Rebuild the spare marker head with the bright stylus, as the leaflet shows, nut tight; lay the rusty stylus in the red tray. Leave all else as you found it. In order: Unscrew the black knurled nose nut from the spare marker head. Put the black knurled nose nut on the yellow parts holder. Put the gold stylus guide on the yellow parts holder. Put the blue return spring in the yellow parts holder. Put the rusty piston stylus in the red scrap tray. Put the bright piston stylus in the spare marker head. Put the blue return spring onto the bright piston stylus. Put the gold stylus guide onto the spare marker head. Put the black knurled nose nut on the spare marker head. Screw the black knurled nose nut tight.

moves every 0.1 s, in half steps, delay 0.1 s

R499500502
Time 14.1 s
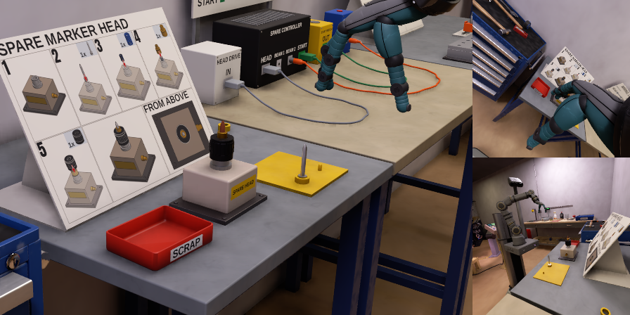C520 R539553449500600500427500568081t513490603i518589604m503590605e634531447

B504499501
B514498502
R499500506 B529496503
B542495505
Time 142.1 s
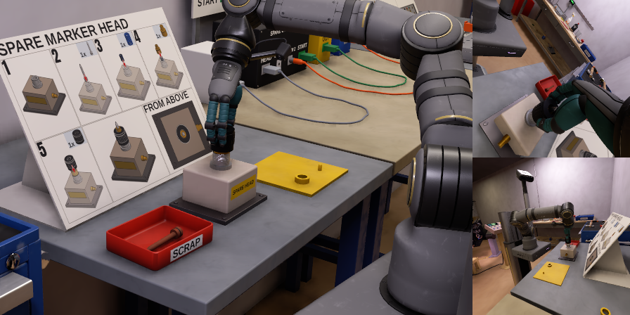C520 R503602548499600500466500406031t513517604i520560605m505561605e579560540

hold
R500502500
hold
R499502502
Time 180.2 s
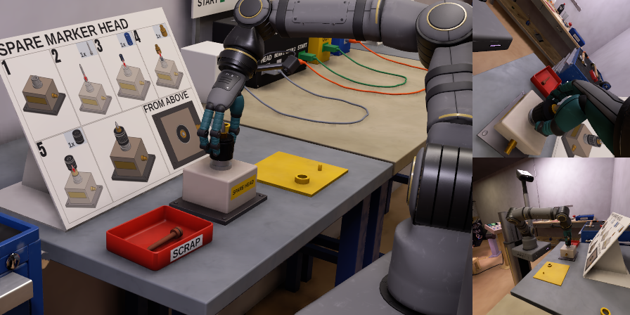C520 R503605548499600500455499411043t513511604i520567605m505567605e584555536

R500498500501388498500e400534511
R500498500500426500500
hold
hold
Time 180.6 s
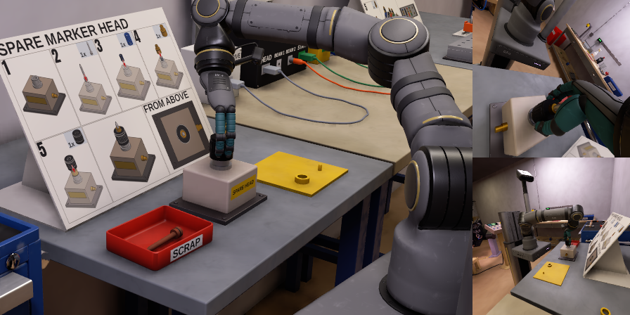C520 R503606548500600499513499401043t513511604i520567605m505567605e568563540

R500496500503498499500
hold
hold
R502498501500502500500t500504500i500496500m500497500
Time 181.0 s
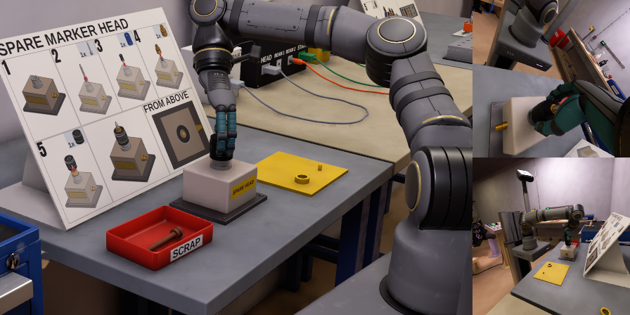C520 R503605548500600500515500401043t513511604i520567605m505567605e566563540

R502498501500506500500t500505500i500495500m500495500
R500500500500510500500t500505500i500495500
R500500500500516500500t500499500i500495500m500496500
R500500500500534500500t500499500i500495500m500496500
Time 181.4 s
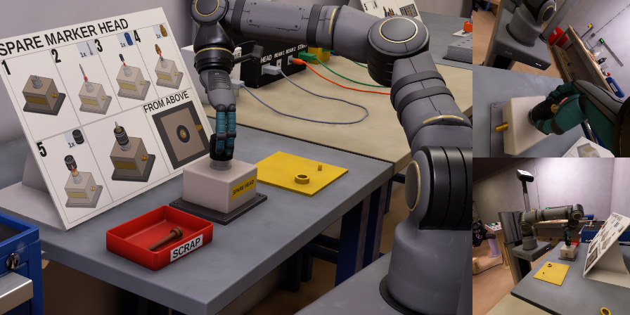C520 R503605548500600500511500401036t513514604i520562605m505563605e567562540

R500498500500554500500i500495500m500496500
R499498502500582500500i500501500m500495500
R499498502499602502500t501508499i499497499m500498499
R499498502499618502500t502524495i499490497m500491497
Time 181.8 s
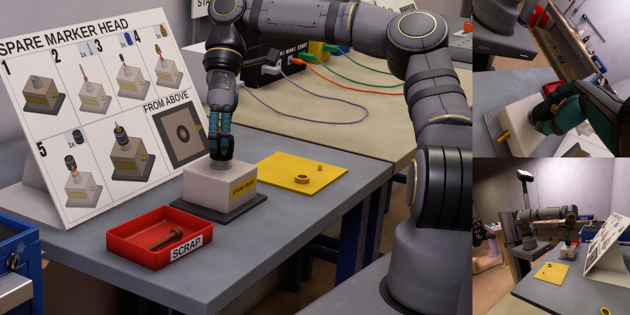C520 R503605548501600501475501403035t512512604i520560605m505560605e574560540

R501498503499622502500t504536487i498482494m500485493e591432440
R501498503499624502500t504538485i498480493m499482492
R499498502499624502500t505538484i497479493m499480491
R499498502499624502500t505537485
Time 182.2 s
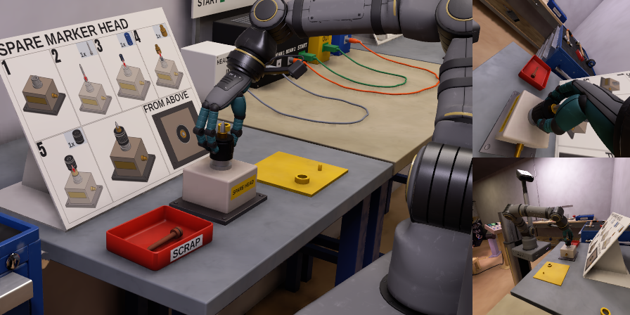C520 R503605548500600500417500445030t512517604i521559605m505560605e590549531

R499496502500624500500
R501496503500624500500
R501496503500622500500
R502500504500612500500e443454375
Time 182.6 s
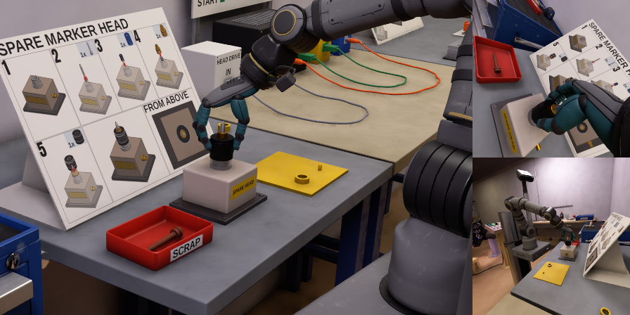C520 R503605548500600500401500517030t512517604i521558605m505560605e591534509

R501500503500604500500
R501500503500596500500
R502500501500596500500
R502500501500598500500
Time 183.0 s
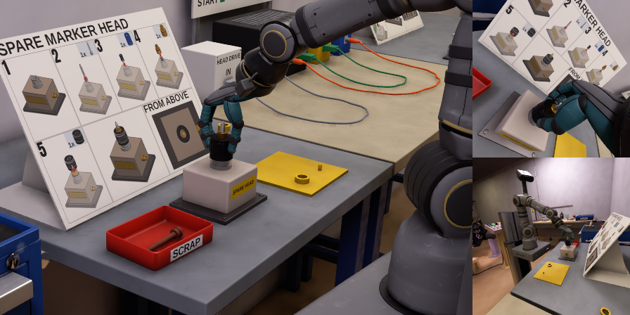C520 R503605548500600499431501572029t513517604i521559605m505560605e582528490

R503500502503606499500
R503498502503612499500
R503498502504604498500
R502498501501588498500
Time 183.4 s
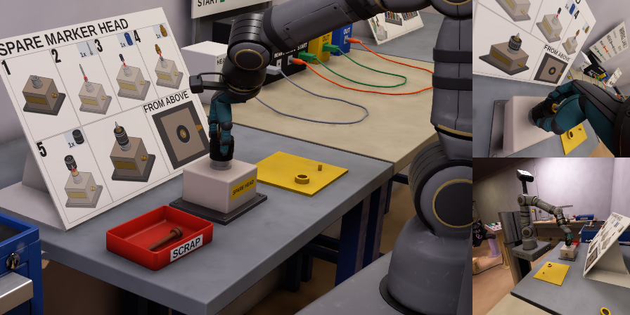C520 R503605549499600499487501599029t513517604i521559605m505560605e573527487

R503498499501574498500
R503498499501568498500
R503498499501566498500
R503498499501566498500
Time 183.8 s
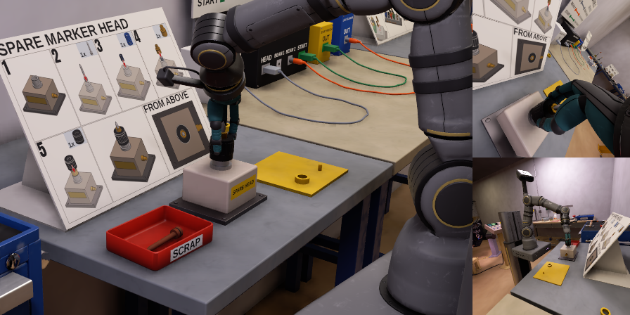C520 R503605549499600500533500594029t513517604i521559605m505560605e562529488

R503498499501566498500e439520499
R503498499498568499500
R504498498498568499500
R504498498498566499500
